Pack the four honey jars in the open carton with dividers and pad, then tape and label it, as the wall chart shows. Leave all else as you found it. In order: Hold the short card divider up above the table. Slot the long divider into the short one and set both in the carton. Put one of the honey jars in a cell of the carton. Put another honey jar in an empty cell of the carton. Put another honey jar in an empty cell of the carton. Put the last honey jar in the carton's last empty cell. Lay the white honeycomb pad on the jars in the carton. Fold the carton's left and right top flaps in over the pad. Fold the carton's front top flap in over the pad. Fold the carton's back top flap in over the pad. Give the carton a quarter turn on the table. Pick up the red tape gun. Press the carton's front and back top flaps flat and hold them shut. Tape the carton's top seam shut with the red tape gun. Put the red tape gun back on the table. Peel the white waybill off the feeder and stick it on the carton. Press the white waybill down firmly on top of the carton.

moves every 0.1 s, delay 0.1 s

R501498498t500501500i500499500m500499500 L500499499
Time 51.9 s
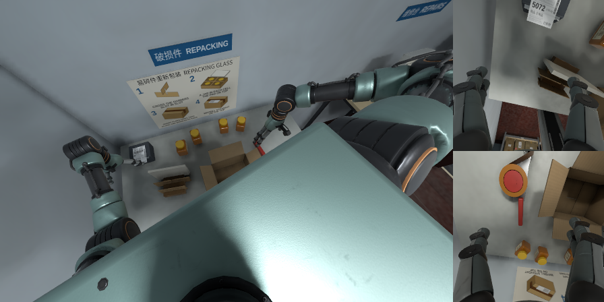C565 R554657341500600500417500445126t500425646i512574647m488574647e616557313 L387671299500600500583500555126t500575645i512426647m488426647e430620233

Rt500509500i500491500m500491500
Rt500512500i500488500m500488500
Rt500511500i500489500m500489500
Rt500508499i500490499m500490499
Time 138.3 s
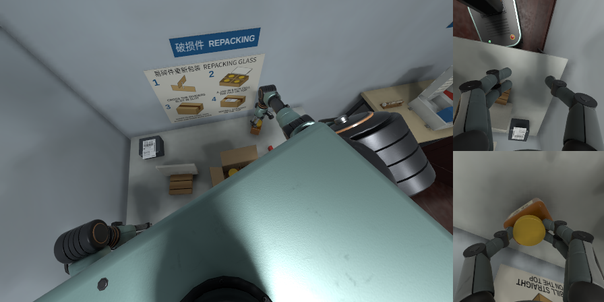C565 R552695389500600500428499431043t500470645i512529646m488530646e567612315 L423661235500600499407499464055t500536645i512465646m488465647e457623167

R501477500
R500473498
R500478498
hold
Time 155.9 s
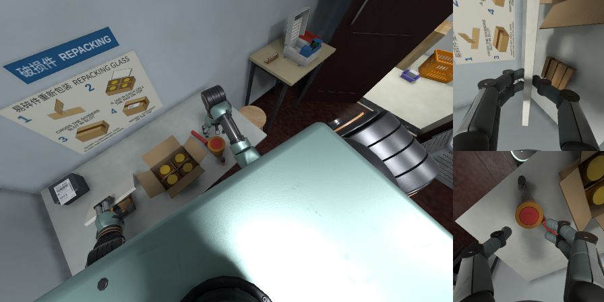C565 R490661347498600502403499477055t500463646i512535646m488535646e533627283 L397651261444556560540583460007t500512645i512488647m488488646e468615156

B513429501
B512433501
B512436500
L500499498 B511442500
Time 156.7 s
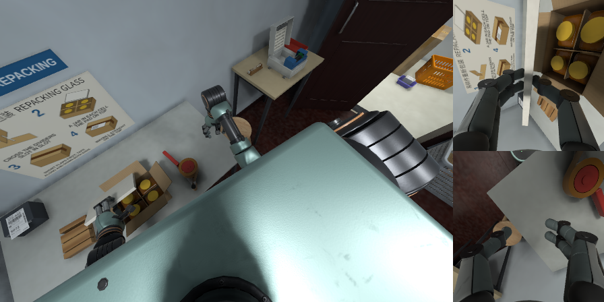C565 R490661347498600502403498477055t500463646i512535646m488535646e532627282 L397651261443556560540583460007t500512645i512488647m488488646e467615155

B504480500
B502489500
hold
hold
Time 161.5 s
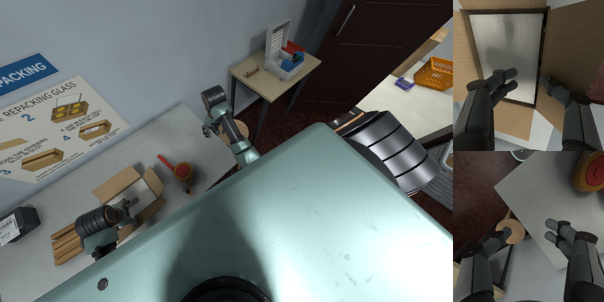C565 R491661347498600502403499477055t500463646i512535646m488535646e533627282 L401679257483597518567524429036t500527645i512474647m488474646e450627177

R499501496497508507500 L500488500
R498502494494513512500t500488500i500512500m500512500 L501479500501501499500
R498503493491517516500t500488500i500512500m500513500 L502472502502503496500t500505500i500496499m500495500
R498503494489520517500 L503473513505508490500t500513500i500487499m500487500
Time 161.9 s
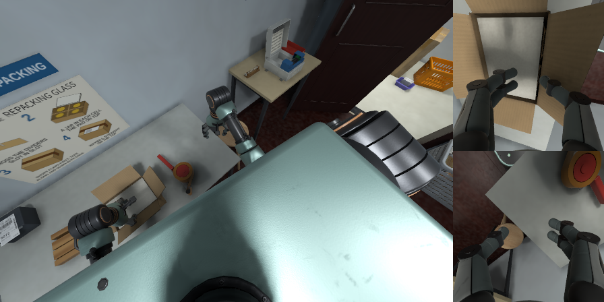C565 R489662345483598496402483495075t500453646i512545647m488545647e541628284 L402671257486597519566524429037t500528645i512473647m488474646e446626176

R498503494487521516500 L504479525508513483500t500521500i500479500m500479500
R497503495485522515500 L505487531511515479500t500520500i500479500m500479500
R497503495484521513500 L505494531513514478500i500486500m500486500
R498502495483521512500t500499500 L506498532515512478500
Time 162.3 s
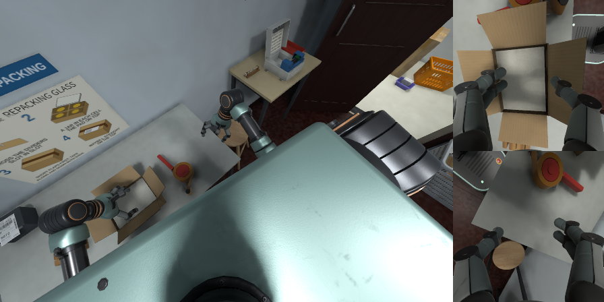C565 R488663343463592486409467526084t500449646i512550647m488550647e552628287 L404666268512594531558519420077t500548645i512454647m488454647e432624178

R499502494482520512500 L506499532516510479500
R499503494482520511500 L507500532517507481500
R498502495482519510500 L507500530516505483500
R498503494482518509500 L506500525512503487500
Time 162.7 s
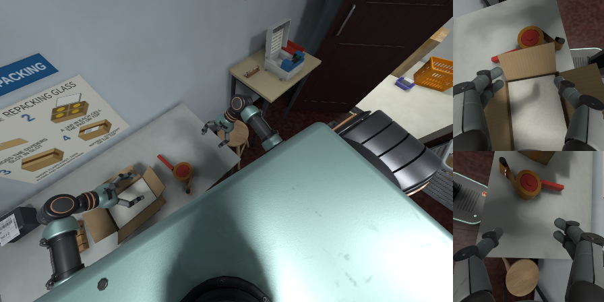C565 R486664340441578477430466563085t500448646i512550647m488550647e565626288 L407665283545575549553522418084t500551645i512450647m488450646e423624187

R498502495483516507500 L504500518508501492500
R498502495487512505500 L503500509
R499501497492508504500 L502499502502500499500
R500500498496504502500 L501499499
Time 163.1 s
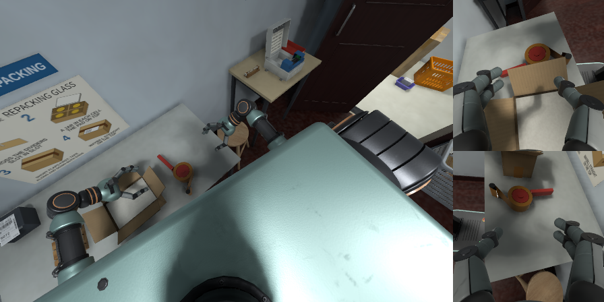C565 R485665339432569475445475579085t500448646i512550647m488550647e568626287 L408665288551567553553524419084t500551645i512450646m488450646e423624191

hold
R500499499
hold
hold
hold
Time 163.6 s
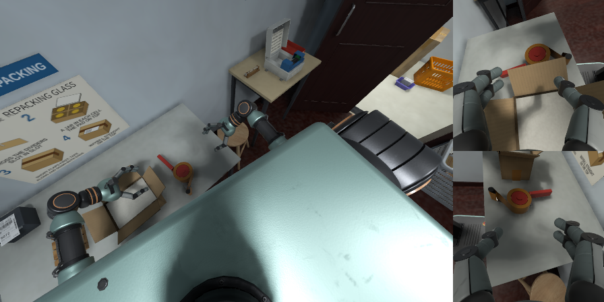C565 R485665339431568475447476581085t500448646i512550647m488550647e569626287 L408665288551567554553524419084t500551645i512450646m488450646e423624191

hold
R500499498
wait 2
R501499499
hold
B501503501
B504512505
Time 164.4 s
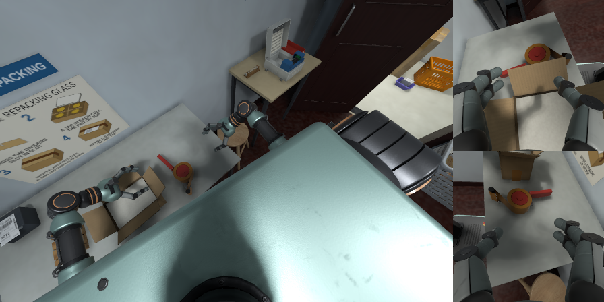C565 R484665339431568475447476581085t500448646i512550647m488550647e569626287 L408665288551567554553524419084t500551645i512450646m488450646e423624191

B509524511
B514538517
B517548521
B519556524
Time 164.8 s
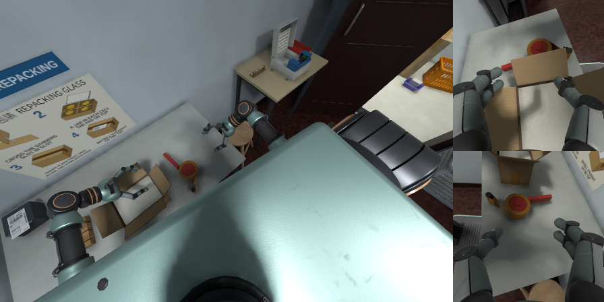C565 R483665338431567474447476581085t500448646i512550647m488550647e563626286 L407665288551568554553525419084t500551645i512450646m488450646e418624189

B521560527
B521561527
B520558526
B518553524
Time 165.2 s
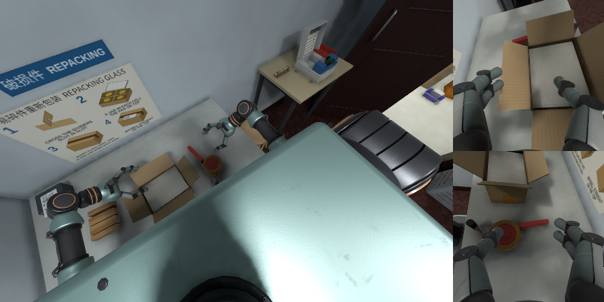C565 R485665339431568475447476581085t500448646i512550647m488550647e570626287 L408666288551567554553524419084t500551645i512450646m488450646e424624191

B516545521
B512534516
B508522510
hold
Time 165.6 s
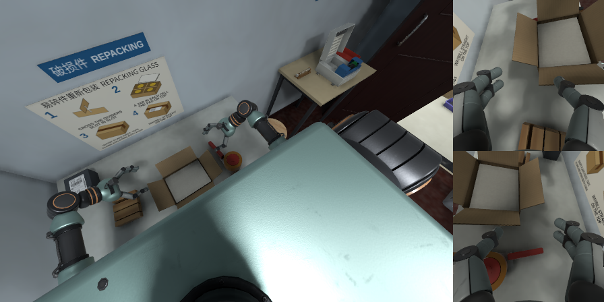C565 R485665339431568475447476581085t500448646i512550647m488550647e571626287 L409666288551567554553524419084t500551645i512450646m488450646e425624191

hold
hold
hold
hold
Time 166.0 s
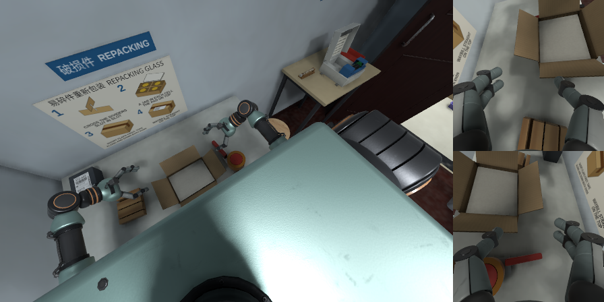C565 R484665338431568475447476581085t500448646i512550647m488550647e568626287 L408665288551567554553524419084t500551645i512450646m488450646e422624191

hold
hold
hold
hold
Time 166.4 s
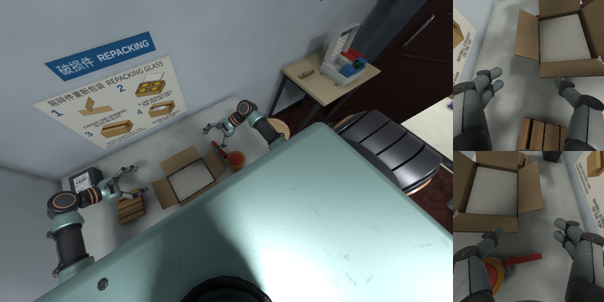C565 R485665339431568475447476581085t500448646i512550647m488550647e570626287 L408666288551567554553524419084t500551645i512450646m488450646e424624191

hold
hold
R510502506 L490503493
R520507513 L479507486
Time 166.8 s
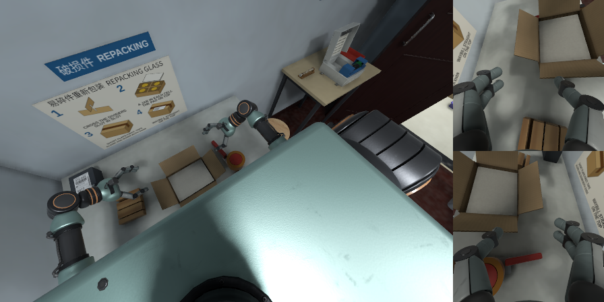C565 R484665339431568475447476581085t500448646i512550647m488550647e570625288 L408665288551567554553524419084t500551645i512450646m488450646e422624190

R533515521 L470516480
R534521522 L472522482
R507522504 L499522499
R476520484 L527518517
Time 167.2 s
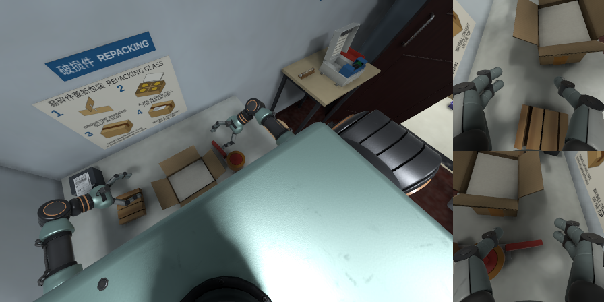C565 R497673347431568474447476581085t500448646i512550647m488550647e574623292 L397673281551567554553524419084t500551645i512450646m488450646e418622190

R468513479 L533512520
R477507484 L523507514
R489502491 L512502506
L505500502
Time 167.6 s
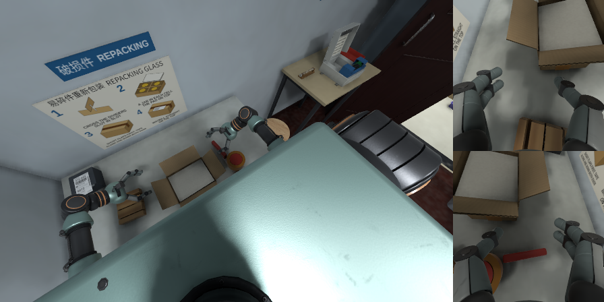C565 R486678340431568475447476581085t500448646i512550647m488550647e566626286 L408678289551567554553524419084t500551645i512450646m488450646e426626195

hold
hold
hold
hold
R495499496 L505499502
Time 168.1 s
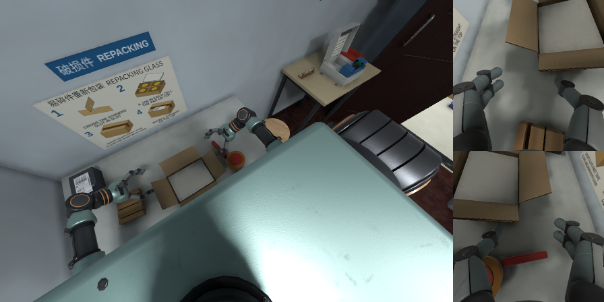C565 R485678339431568475447476581085t500448646i512550647m488550647e566626286 L409678289551567554553524419084t500551645i512450646m488450646e426626195

R489498493 L511498506
R484491489 L517491510
R481483487 L520483512
R478481485 L523480514
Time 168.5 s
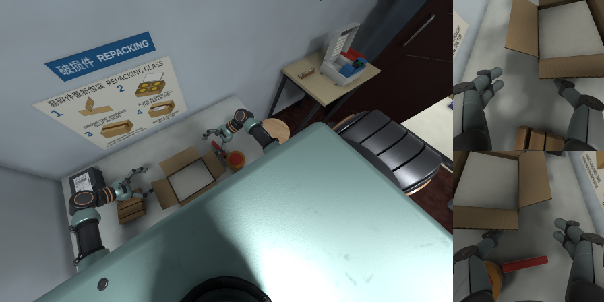C565 R481677337431568475447476581085t500448646i512550647m488550647e563627284 L412677292551567554553524419084t500551645i512450646m488450646e429627196

R476484483 L525483515
R472491483 L526491518
R470499485 L525499521
R470506490 L522506523
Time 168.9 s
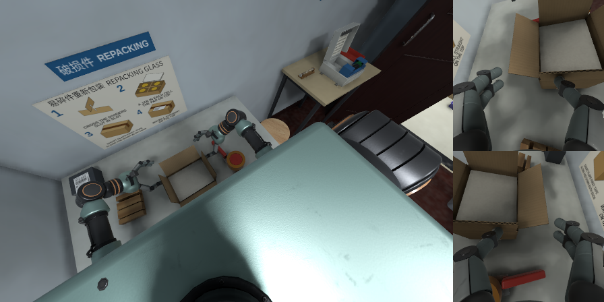C565 R471671331431568475446476581085t500448646i512550647m488550647e555629279 L422671298551567553553525419085t500552645i512450646m488450646e437629201

R471511493t500502500 L519512523500499500500
R475517492499500500500 L518517519499499500500t500498501
R482520491 L516520513499499499500
R490521491498501499500t500503500 L512520506498500498500
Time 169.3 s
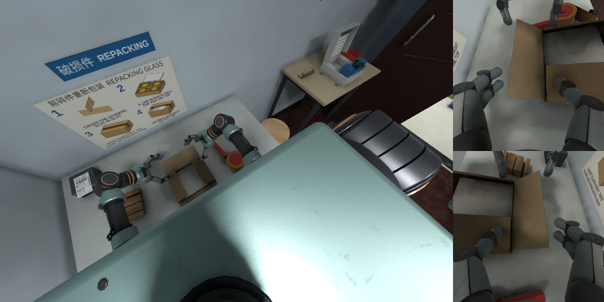C565 R459676327431568473446477581086t500447645i512550647m488550647e542629276 L431676308551568553553523419086t500553645i512450646m488450646e445629212

R496519492497501498500 L510519501497500498500t500498500
R501509491503501502500 L507509495503499502500t500499500
R505499489510500506500 L508500490510499507500
R510495484512500508500t500499500 L510495484512500508500t500501500
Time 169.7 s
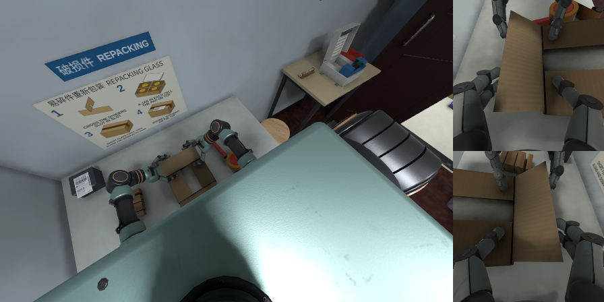C565 R457682323431567474447476581082t500451645i512550647m488550647e543630271 L435682308551567554553524419082t500549646i512449646m488450646e449630209

R514494480511500507500t500497500 L513495480511500507500t500503500
R517497475 L515497475
R518500472t500496500i500498500 L518499472503500502500t500504500i500502500
R520502470t500496500i500498499m500499500 L519501469500500500500t500504500
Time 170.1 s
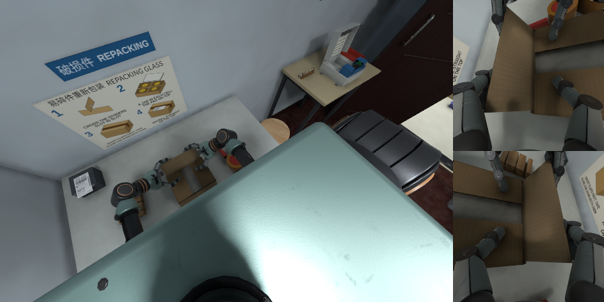C565 R461680317426564482449462577084t500451645i512552647m488551647e548630262 L438680303546564562551538423084t500549646i512448646m488449646e455630201

R521504469499500499500t500496500i500497499m500497500 L520504468498500499500t500504500i500503501
R520507470494500496500t500496500 L519507470494500496500t500504500i500504501m500503501
R516506475489500494500i500496500m500496500 L516507476490500493500i500504501m500503501
R512507482486500492500t500495500i500498501 L511507482487500491500t500504499m500504501
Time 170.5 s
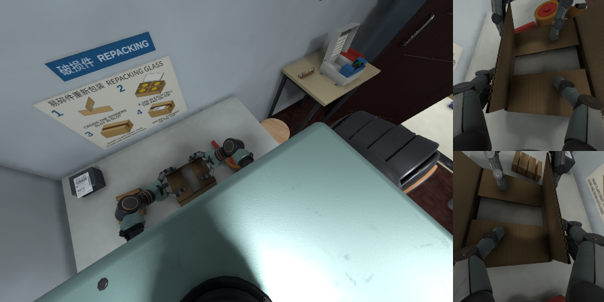C565 R469681305428566480448467579086t500449646i512551646m488554646e554629251 L447681291547566559552533422086t500550646i512449647m488446646e463629191

R509507488487499492500i500500501 L508507487487501491500t500499500m500505501
R506506492490499493500m500492501 L505506490489501493500t500494500i500503500m500509501
R505504494492500495500i500501500m500491501 L504504493492501496500
R504503495495500497500t500502500i500498500m500494501 L503503495495501498500
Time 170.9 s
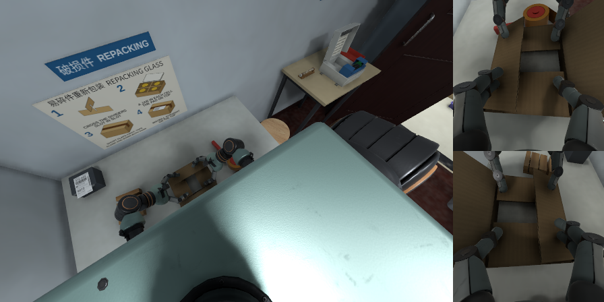C565 R472682301434568470446483582089t500447646i512550647m488556646e554629253 L449682286554568550555516418085t500549646i512451647m488443646e462629192

Rt500507500i500495500m500493501 Lt500497500i500502500m500510501
Rt500509500i500494500m500492501 L501502497499500499500t500497500i500503500m500510501
R502500498t500509500i500494500m500491501 L501500497t500498500
R502492497t500506500i500498500 L502493496t500501500i500500499m500508500
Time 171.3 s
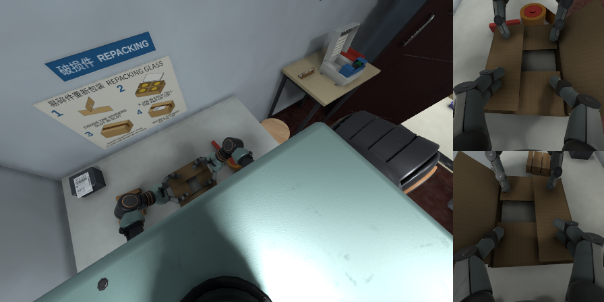C565 R472683300435569467446488583079t500453646i512546647m488553646e553630254 L450683286555569547555512417076t500544646i512455647m488447647e461630193

R504482495t500501500i500501500m500495500 L503482494t500504500i500498500m500505500
R507469491t500492500i500507500m500501500 L506469489t500508500i500494500m500500499
R511462485i500506500 L509462483m500499500
R519469475501500500500 L515469473m500498500
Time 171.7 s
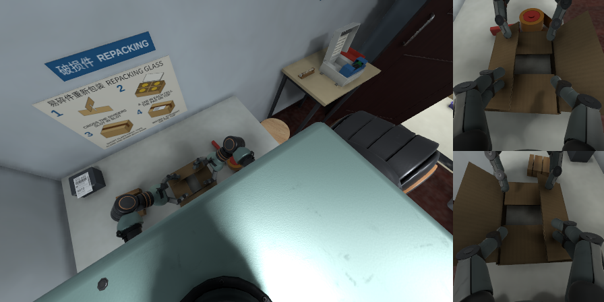C565 R474676298435569467446488583076t500455646i512546647m488549647e555629251 L451676283555569547555512417078t500547646i512453647m488451647e463629190

R526483467 L519482463501500501500
R529497465501499501500 L520497460502500501500
R525509470501499502500 L518509464
R513523485 L509523482
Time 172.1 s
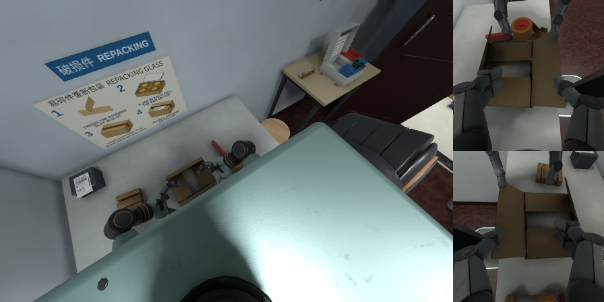C565 R484669286435569468445487583084t500449646i512550647m488550647e565623236 L458669269554569548555514418085t500551646i512450647m488449647e472623174

R501530501 L499530500501500500500m500501500
R491515515503500501500 L490515515503500502500
R487494520506500503500 L487494520505501504500
R486480521508500505500 L486481521508500505500
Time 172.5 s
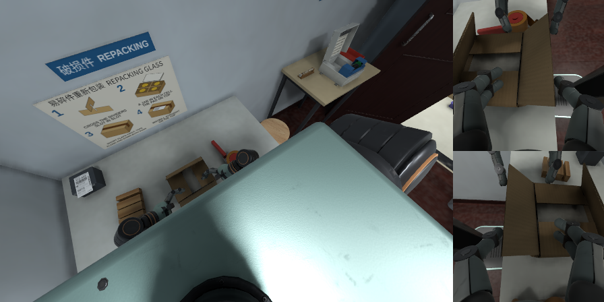C565 R484676286434569470446483582085t500448646i512550647m488551647e565624238 L458676269553568550555517418085t500552646i512450647m488449647e470624175

R487478520510500507500 L487478519510500506500
R486482522512500508500t500501500 L486482521512500508500
R484488524513500508500 L485488525512500508500
R483497526510500507500t500502500 L483497527510500507500
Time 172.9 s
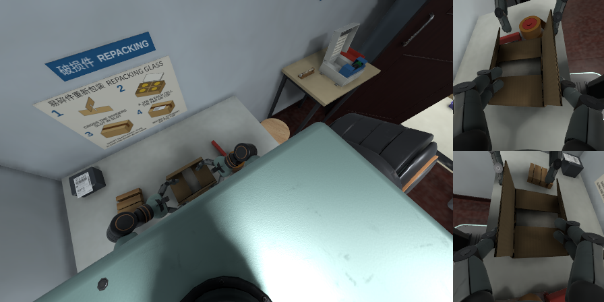C565 R478669296427565480448466578086t500447645i512550647m488551647e563626242 L452669279547565559552534422086t500552646i512450647m488450647e468626179

R483505527507501505500 L483505527508500505500
R487515522 L486515521t500498500
R490521515500500500500t500503500 L490521515500500500500
R495522508497500498500 L495522508496499498500
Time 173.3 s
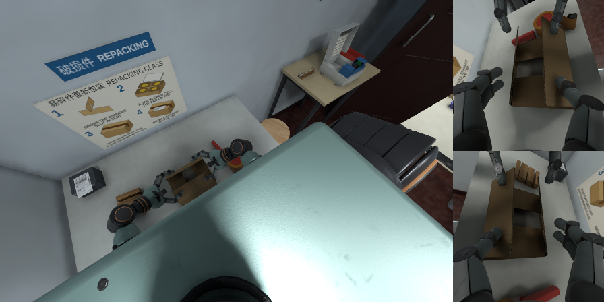C565 R472671305423562486451456575086t500447645i512550647m488551647e560627247 L446671287544562565549544425087t500553645i512450647m488450647e464628183

R498520503495500496500 L498520503495499497500t500498500
R500514500496500496500 L500515500496500497500t500498500
R500509499497500498500 L501510499497500498500
hold
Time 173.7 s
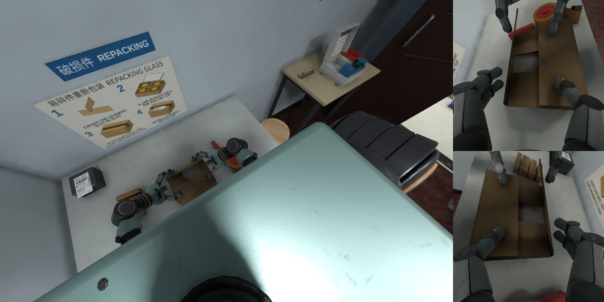C565 R471679307426565482448463577082t500451645i512550647m488551647e557629252 L444679289546564561551537423083t500550645i512450647m488450647e461629188

R501502499t500498500 Lt500501500
Rt500497500 Lt500502500
Rt500496501 L501502499t500503500
R501500499t500495501 L501500499t500504500
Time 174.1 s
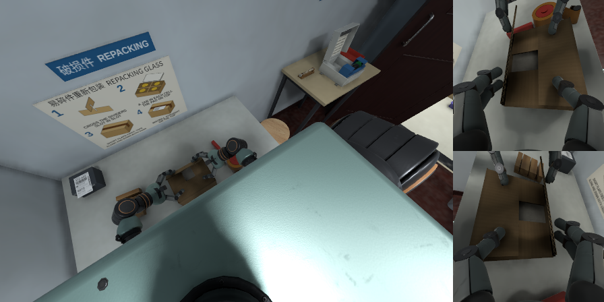C565 R471679307426565481449464578081t500452645i512550647m488551647e557629253 L444679290546565561552536422082t500549645i512450647m488450647e460629189

R502492500 L500493498
R504482500t500494500 L498483496t500505500
R506466502 L495469495
R507454504502498500500t500503499i500496500m500496500 L495459492501502501500t500496500i500503499m500504500
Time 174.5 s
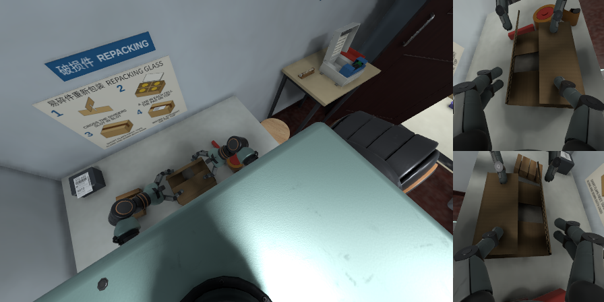C565 R472672307426565481449464578086t500447646i512550647m488551647e559629252 L443673288546565561552536422087t500553645i512450647m488450647e460629186

R503445509508491501500t500513500i500488500m500488500 L503459483504509506500t500486500i500511500m500512500
R497446515514483502500t500513500i500488500 L513468472507516512500i500511500m500512500
R491467529518477502500t500510500i500488500m500488500 L519489464509522515500t500491500i500512500m500512500
R487494540519475503500i500495500m500495500 L521509461510524516500t500496500i500505500m500505500
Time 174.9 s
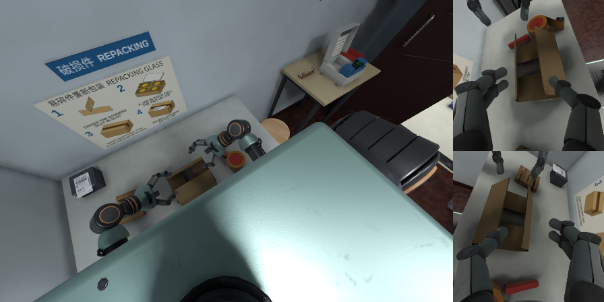C565 R472654312428567478438453563065t500458646i512540647m488541647e559630258 L446660280547567558535546418065t500541645i512459647m488460647e459628181

R487519541518475503500t500503500i500495500m500495500 L520521463511525515500t500497500i500505500m500505500
R489533535518475504500t500504500m500496500 L518525465511525515500t500496500i500504500m500504500
R492542524518474505500t500505500i500497500 L515528468511525514500t500495500
R495546517518474506500t500503500 L513531471512525513500
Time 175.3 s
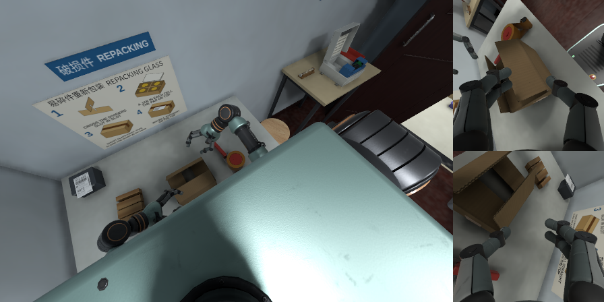C565 R467663328434569471425438523055t500463646i512534647m488535647e550630278 L454669265552569550493562422055t500537645i512465647m488466647e464623169

R497550512518475506500t500508498i500493499m500493499 L508536477512525513500t500491499i500507499m500507499
R497555509518475507500t500501500i500499500m500499500 L503543483512526513500t500498500i500502500m500502500
R498555505516477507500i500501500 L495546495512524511500t500501500i500499500m500499500
R499551503513480506500 L490545503511522509500i500497500
